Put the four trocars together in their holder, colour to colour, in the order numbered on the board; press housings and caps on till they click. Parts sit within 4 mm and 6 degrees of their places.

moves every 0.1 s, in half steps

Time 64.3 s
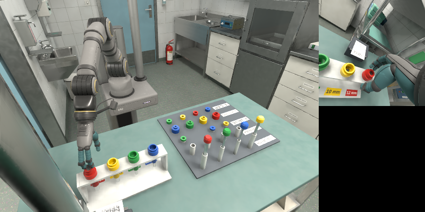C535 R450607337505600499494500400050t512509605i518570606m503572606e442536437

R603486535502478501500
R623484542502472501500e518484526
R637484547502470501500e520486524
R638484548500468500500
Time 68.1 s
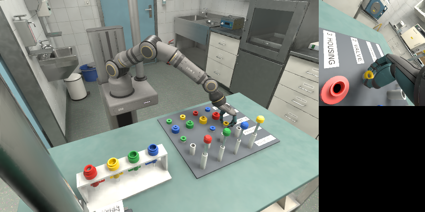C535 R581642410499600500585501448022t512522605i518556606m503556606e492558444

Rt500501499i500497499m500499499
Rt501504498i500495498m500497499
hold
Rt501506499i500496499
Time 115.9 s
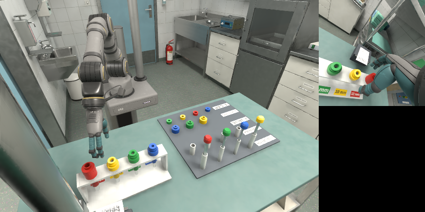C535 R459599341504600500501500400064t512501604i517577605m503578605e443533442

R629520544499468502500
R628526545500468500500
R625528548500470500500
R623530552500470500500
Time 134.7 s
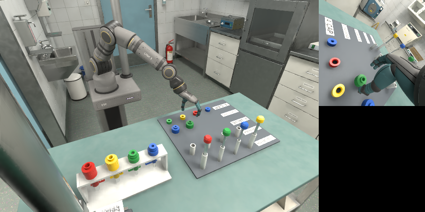C535 R536628415500600500584500446064t513501605i518578605m503578605e449544455

R500552473
R500532483
hold
hold
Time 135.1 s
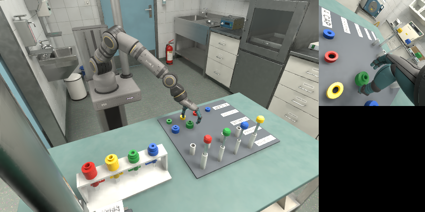C535 R537635412500600500584500446064t513501605i518578605m503578605e452548452

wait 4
R497498498
hold
hold
hold
R498526499t500502500i500496500m500497500
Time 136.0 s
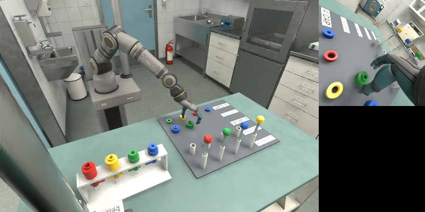C535 R536635411500600500584500446064t513501605i518578605m503578605e452548452

R498550499t500508500i500490500m500491500
R499556502t500511500i500487500m500488500
R499538502t500511500i500487500m500488500
R497518500t500510500i500489500m500488500
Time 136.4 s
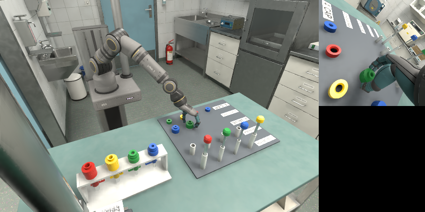C535 R536643411500600500584500446042t513511605i518565605m503566605e455551451

R498506499t500510500i500496500m500495500
Rt500499500i500499500m500495500
Rt500501500i500498500m500499500
Rt500506498i499494499m500498499
Rt501514497i499492498m500497498
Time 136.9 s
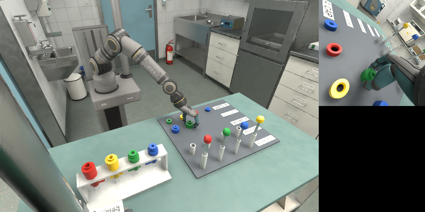C535 R536644411500600500584500446034t513514605i518560605m503560605e455552451

R497488498
R495468497t501514497i500491498m500495499
R484444484500504500500
R468426465500510500500t500513498
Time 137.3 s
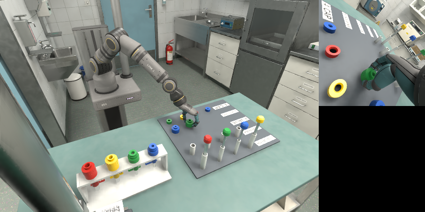C535 R536640411500600500584500445032t513516604i518560605m503560605e453550451

R450420443500518500500
R436422428500522500500
R428426418500526500500
R423432414500526500500
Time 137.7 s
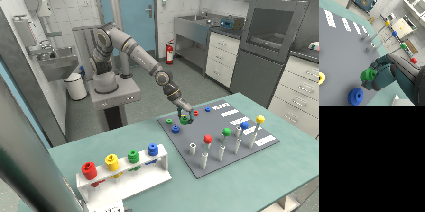C535 R527627400500600500577500436032t513516604i518559605m503560605e445544451

R421434410500526500500
R420438409500526500500
R420440409500528500500
R420442409500528500500
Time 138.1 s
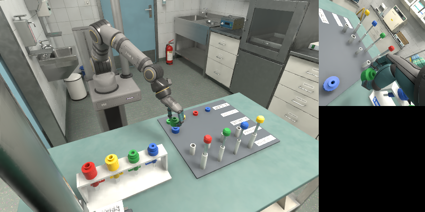C535 R514617385500600500566500425032t513516604i518559605m503560605e438541450

R421444407500528500500
R419444406500526500500
R418448405500526500500
R418450405500526500500
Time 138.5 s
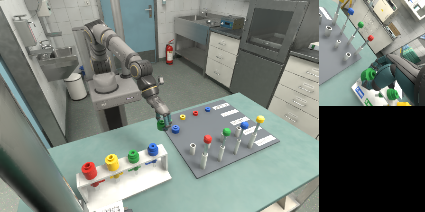C535 R501608370500600500554500416032t513516604i518559605m503560605e434541448

R416456404500528500500
R417462402500528500500
R418478405500528500500
R418500408499528502500
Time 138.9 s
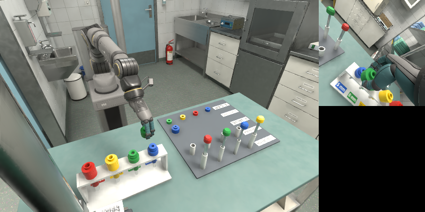C535 R487601354501600500540500408032t513516604i518559605m503560605e432545443

R432522423499524502500
R452538447499518502500
R473538469
hold
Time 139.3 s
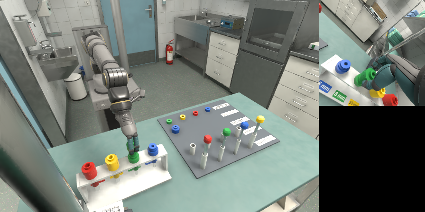C535 R478606344500600501529501404032t513516604i518559605m503560605e432551437

R495510497498502499500
hold
hold
hold
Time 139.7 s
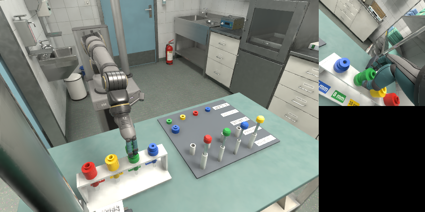C535 R477607343500600500528500404032t513516604i518559605m503560605e432551437

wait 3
R500500500
hold
hold
R500504500
R501510498
R501518498
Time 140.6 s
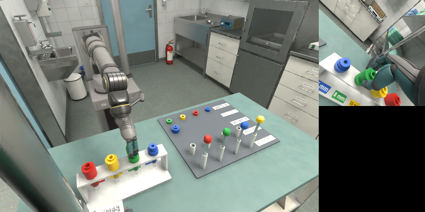C535 R478608343500600500528500404032t513516604i518559605m503560605e432551437

R498524499t502513497e496508492
R498526499e495506494
R497524500
R500516500
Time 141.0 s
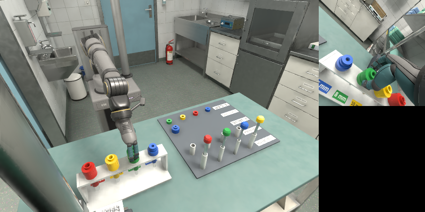C535 R477613343500600500528500404032t514516604i518559605m503560605e431552436

hold
hold
hold
Rt500507499i500495499m500498499
R500498500t500499500i500499500m500499500
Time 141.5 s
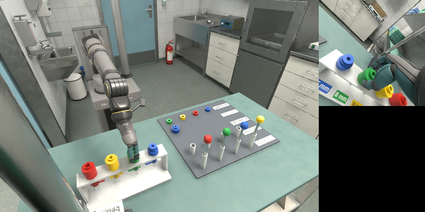C535 R478613343500600500528500404032t514516604i518559605m503560605e431552436

R500496500i500501500m500501500
R498492499t500499500i500502500m500502500
R497476500501500498500t500499500i500503500m500503500
R496460502502500497500t500498500i500503500m500503500
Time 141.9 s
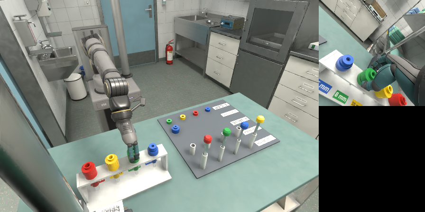C535 R478612343500600500528500404036t513513604i518562605m503562605e431552436

R494454513501500496500t500497500i500503500m500503500
R490458525502500494500t500498500i500504500m500504500
R486474537
R487490540503500495500
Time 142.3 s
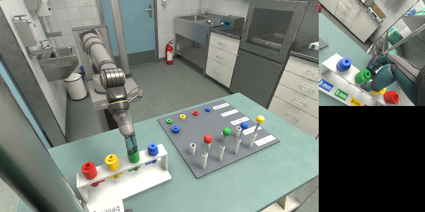C535 R476605346503600501528500404043t513511604i518566605m503566605e429547439

R489500529502500497500t499500500m501501500
hold
hold
hold
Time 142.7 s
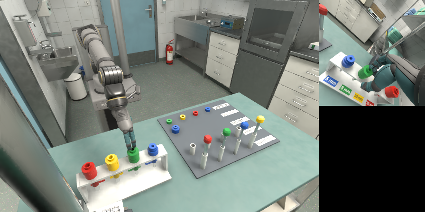C535 R475605350505600502528500404044t513511604i518566605m504567605e427544442

hold
R500502500
R500508500
R500516500
R498522499
R500528500
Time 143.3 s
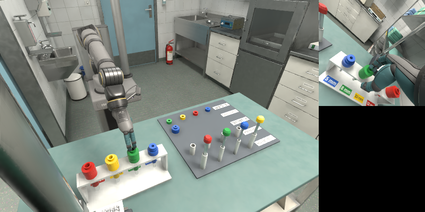C535 R475606350505600501528499404043t513511604i518566605m504566604e427544442

R499536502
R499540502i499501500
R499544502i499501501m499501502
R499544502
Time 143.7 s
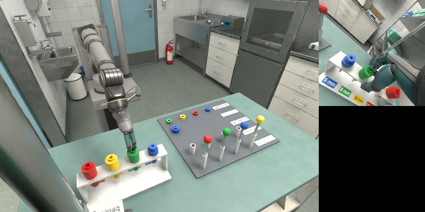C535 R475607350506600498528496404043t513511604i518566605m503566604e427544442

Rm500502503
Ri500502501
Rm500503503
Ri500503501
hold
R497530500m500504504
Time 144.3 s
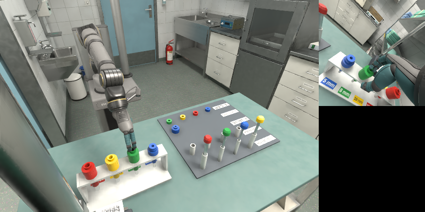C535 R475607350506600496528495404042t513511604i518566605m503566604e427544442

R497508500i500504501
R497498500m500504504
R499496502m500505504
Ri500499500
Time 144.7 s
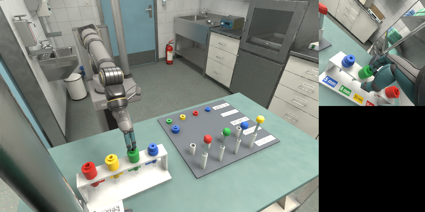C535 R475606350505600500528499404045t513511604i518569606m503567607e427544442

hold
Rm501504500
hold
Rt500498500i500501499m501505499
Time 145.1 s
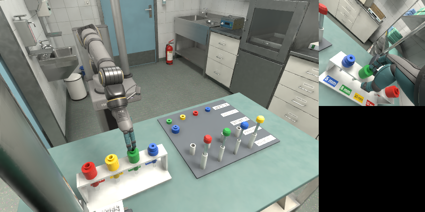C535 R475606350505600501528500404045t512511604i518568606m504569607e427544442

R500500500t500493500i500507499m500511498
R500494500t500490500i500510500m500515498
R502480501
R504468505500496500500m500502499
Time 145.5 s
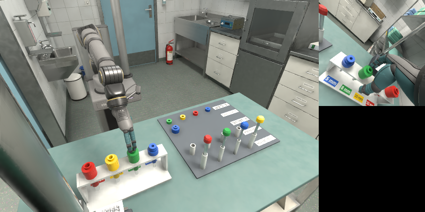C535 R475604350504600502528500404066t512502604i518577606m504583605e427544442

R518460523499488502500m500496500
R535460544499478502500
R558476570498468503500
R574500589498464503500
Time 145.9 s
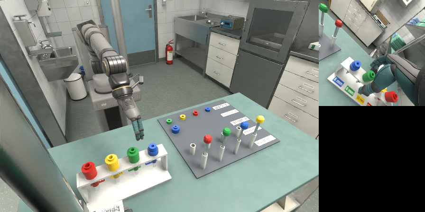C535 R482599358503600501540500408065t512501604i518578606m504578605e427541446

R583526598500462503500
R583544600500464503500
R580556598500466503500
R577564596499466502500
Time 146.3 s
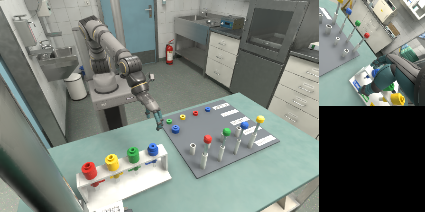C535 R496606375501600501558500419065t512501604i518578606m504578605e428537451

R574568596500468500500
R572572595500468500500
R571574594500468500500
R570578591500468500500
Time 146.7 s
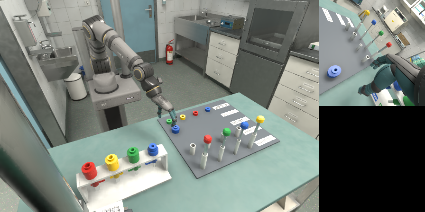C535 R508618390500600500572500431065t512501604i518578606m504578605e432537452

R563582584500470500500
R555582575499472502500
R540576555499480502500
R526564536500486500500
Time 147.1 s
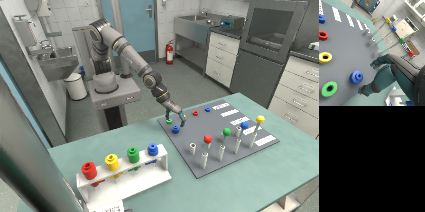C535 R517631402499600500582500443065t512501604i518578606m504578605e439541451

R513542516
hold
R499506502
hold
